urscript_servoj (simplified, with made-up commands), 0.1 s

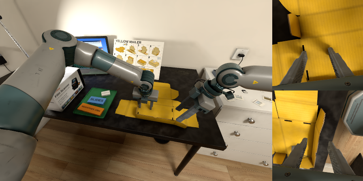R joints 104 46 -106 120 -77 57 -20, 525 -113 114, 2 41 -91, -100 2 -1, 56. L joints 102 20 -118 106 -103 63 -91, 625 62 18, 27 0 -96, -1 -100 0, 57. Torso joints 564. Base. Head 12 40. Camera 137 17 558, 75 16 -64, 21 -98 0
right: servoj([1.8132, 0.7957, -1.8527, 2.0875, -1.3481, 0.9921, -0.3457])
right: rq_move(144)
left: servoj([1.7877, 0.3507, -2.0628, 1.8522, -1.7899, 1.0958, -1.5835])
left: rq_move(141)
set_torso([0.564])
set_base([0.000, 0.000, 0.0000])
set_head([0.2099, 0.6970])

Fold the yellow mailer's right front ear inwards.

right: servoj([1.7849, 0.8630, -1.9256, 2.2420, -1.4879, 0.9551, -0.2394])
left: servoj([1.7640, 0.3421, -2.0736, 1.8332, -1.7973, 1.0857, -1.5888])
left: rq_move(133)
set_base([0.000, 0.000, -0.0007])
set_head([0.2084, 0.6972])
